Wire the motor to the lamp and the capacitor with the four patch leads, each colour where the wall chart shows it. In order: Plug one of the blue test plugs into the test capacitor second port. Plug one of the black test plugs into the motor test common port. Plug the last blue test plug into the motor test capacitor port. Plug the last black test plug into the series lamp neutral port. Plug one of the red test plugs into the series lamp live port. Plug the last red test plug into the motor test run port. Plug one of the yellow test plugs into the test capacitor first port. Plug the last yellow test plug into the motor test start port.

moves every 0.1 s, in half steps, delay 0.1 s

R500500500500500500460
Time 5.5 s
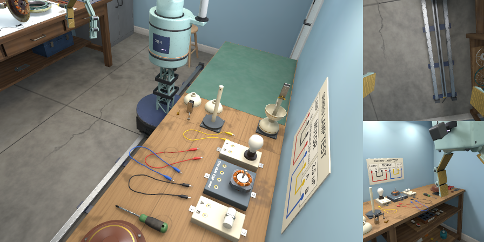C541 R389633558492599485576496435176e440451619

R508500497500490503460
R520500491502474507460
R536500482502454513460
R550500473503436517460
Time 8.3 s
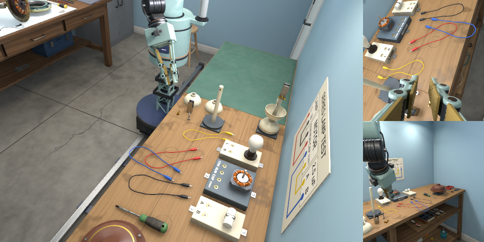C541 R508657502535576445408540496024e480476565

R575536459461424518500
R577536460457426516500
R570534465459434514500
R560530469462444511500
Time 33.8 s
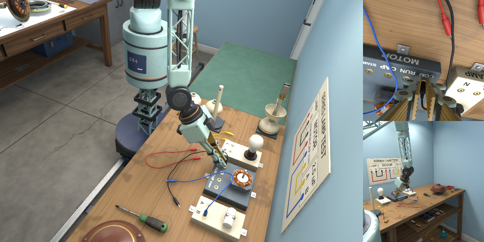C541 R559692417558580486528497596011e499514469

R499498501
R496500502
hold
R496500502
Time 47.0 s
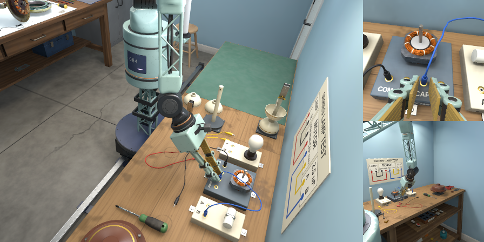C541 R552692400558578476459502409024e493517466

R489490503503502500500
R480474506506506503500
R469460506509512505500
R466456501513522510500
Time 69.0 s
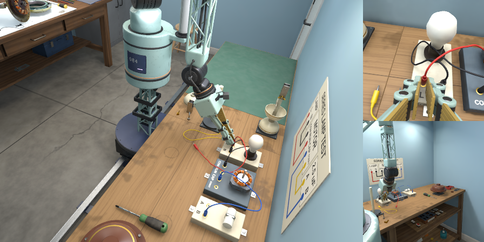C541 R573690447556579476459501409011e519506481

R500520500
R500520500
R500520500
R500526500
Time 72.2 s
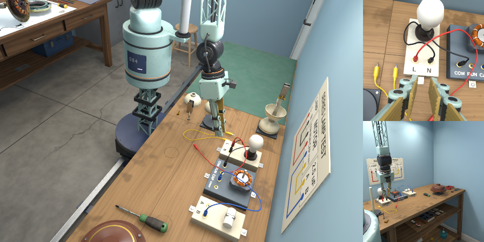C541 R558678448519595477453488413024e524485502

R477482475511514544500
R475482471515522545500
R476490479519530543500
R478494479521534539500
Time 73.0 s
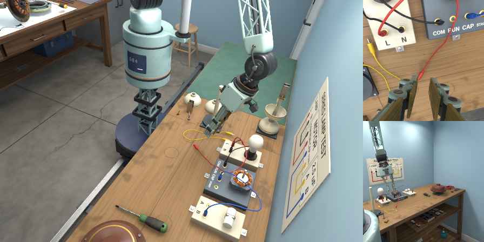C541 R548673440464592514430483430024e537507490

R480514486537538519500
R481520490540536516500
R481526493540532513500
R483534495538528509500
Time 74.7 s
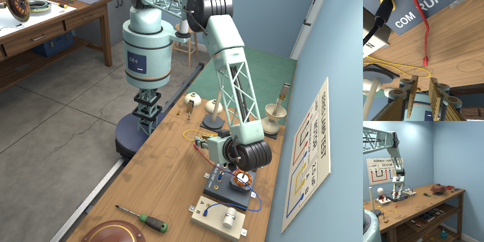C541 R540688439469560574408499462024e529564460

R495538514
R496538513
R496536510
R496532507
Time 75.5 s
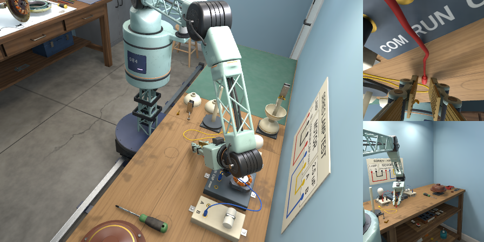C541 R539700443469560574408500461024e530570460

hold
hold
R500500500500500500476
hold
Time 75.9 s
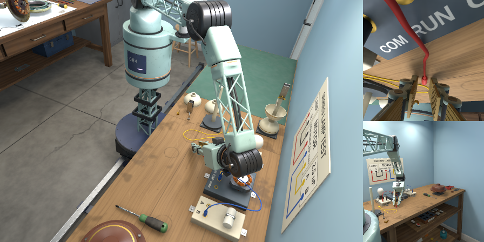C541 R539700443469560574408500461024e530569460

hold
hold
hold
hold
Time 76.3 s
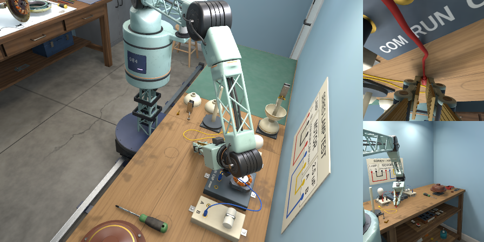C541 R539700443469560574408500461011e530569460

R500498500
R500486500500500497500
R501472499501502493500
R501456496503504486500
R500444492505504477500
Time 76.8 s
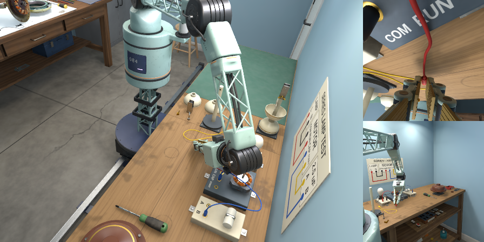C541 R539695442473561574408505462011e527563460

R501430482506508462500
R502424474506510445500
R505428466497512431500
R506436462490514424500
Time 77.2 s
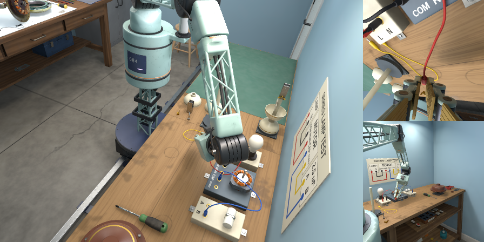C541 R540680437500566576415539466011e512547458

R508444457477514423500
R508452455466512426500
R506458456456510436500
R506466456449508446500
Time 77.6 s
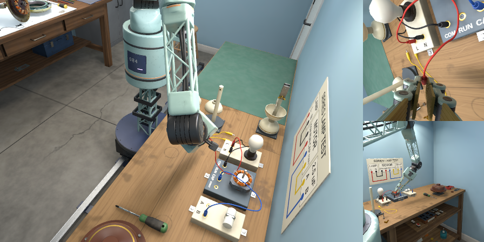C541 R542669428541570559443570457011e492527461

R509472459444506457500
R510476460440506467500
R509478462442504477500
R511482466443502487500
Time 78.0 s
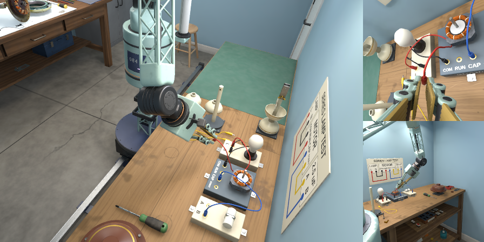C541 R544664421561573531458562434011e483512467

R513486469445502494500
R516492471446502501500
R519498474449502507500
R525516477456500511500
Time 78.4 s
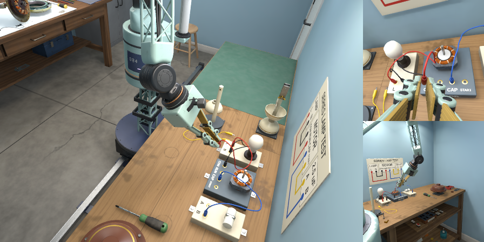C541 R548662413564577496460529413011e484496478

R531546480463500512500
R534570482472500512500
R527582490483500509500
R518574495490502504500
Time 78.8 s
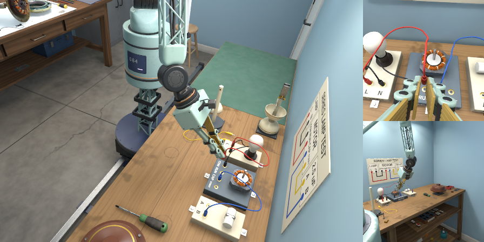C541 R554673410558580482460509409011e492498477

R513560495
R508540497
R504520498
hold
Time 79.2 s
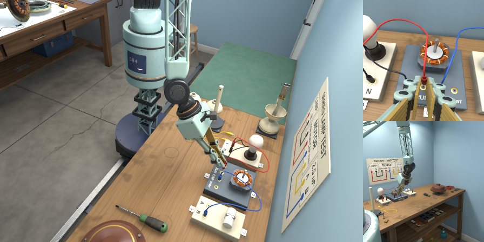C541 R556684409557579479459505409011e497508472

hold
hold
hold
R500504500503498500500
R500510500504498501500
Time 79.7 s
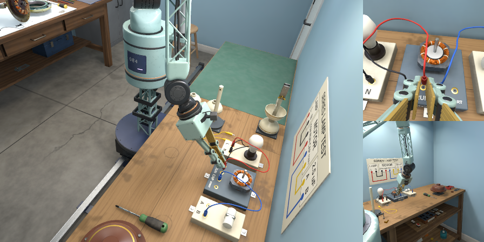C541 R556684409557580479459505409011e497508472

R500512500504500501500
R500512500504502501500
R499512501
R501512501500500500500
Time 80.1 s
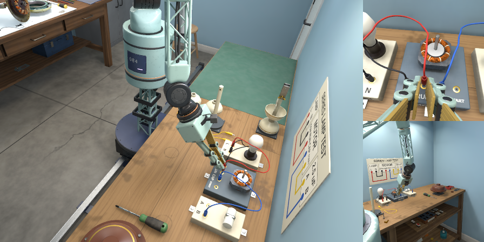C541 R556687409556581482459508409011e497511470

R501510501
R500510500
R500512500
R500512500
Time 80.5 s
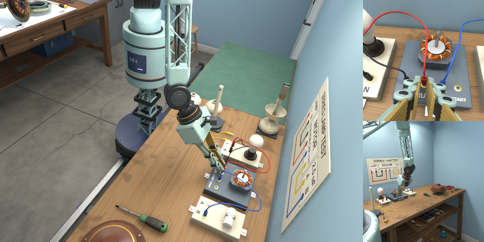C541 R556689409556581482459508409011e497512469

R500514500
R500514500
R500518500
R500518500
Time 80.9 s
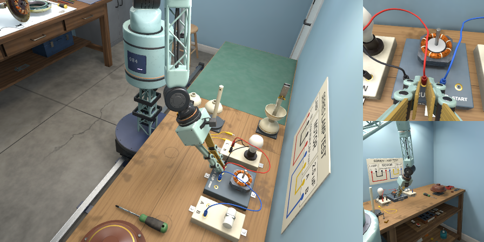C541 R556691409557580481459508409011e497514468

R500518500
R501522501
R501526501
R501530501
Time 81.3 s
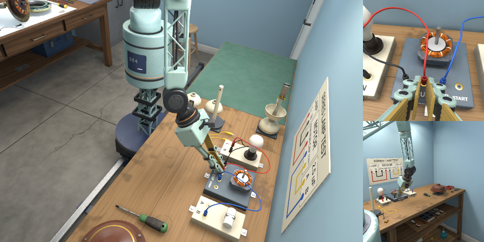C541 R556692409558579480459507409012e497515468

R501532501
R500502500501500501500
hold
hold
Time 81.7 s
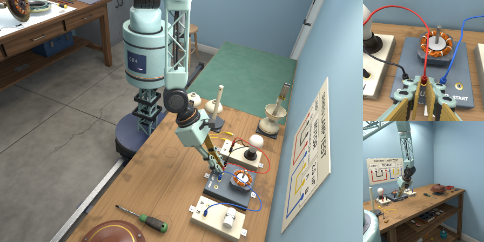C541 R556692409557580481459507409011e497515468

hold
hold
hold
R501506501503500503500
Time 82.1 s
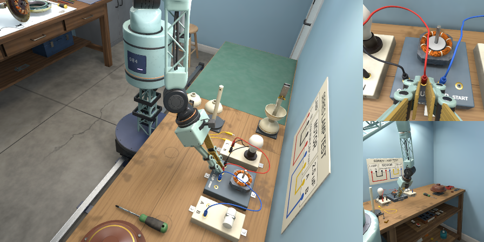C541 R556692409557580481459507409011e497515468

R501510501
hold
hold
R500506503504498501510
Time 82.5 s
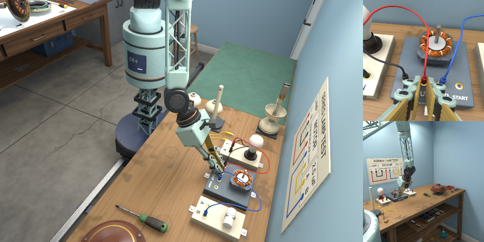C541 R556692409557580481459507409011e497515468

R499500501501500501509
R497500503501500501500
hold
R497502500
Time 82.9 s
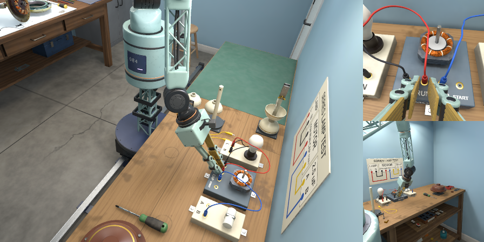C541 R556692409556581482459508409020e497514468

R496500502
R493498502
R489492503
R482474507500498506500
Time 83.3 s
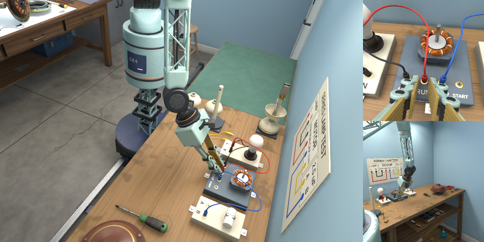C541 R554691409556581482459508409020e496513468

R472460512502498513500
R471454516502496524500
R472460518501494531500
R479468516498496534500
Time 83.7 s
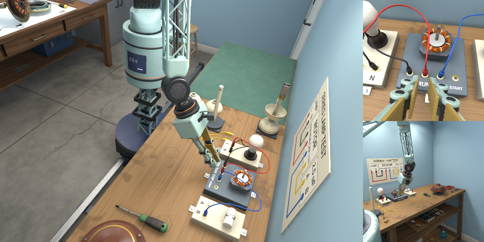C541 R549683412547587483461504408020e497501476

R483478515494496533500
R489484514491496533500
R492488514491498527500
R497490511489498520500
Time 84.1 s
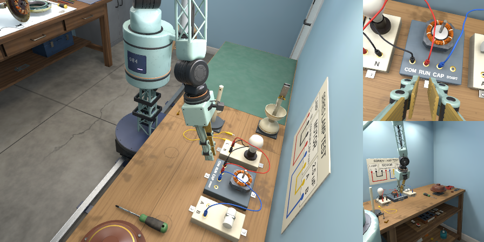C541 R545678415528594480464491407020e505494485

R497496511490498516500
R496498513492498514500
R495498511492500511500
R496498513493500510500
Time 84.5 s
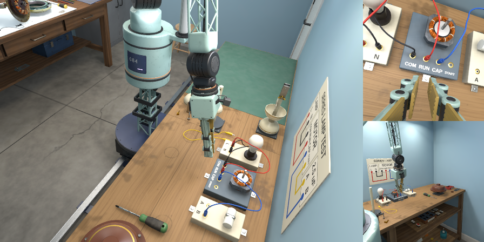C541 R545677417518595474467481408020e511491489

R500500508493498507500
R504500507493498507500
R503502508493498507500
R495500511493498507500
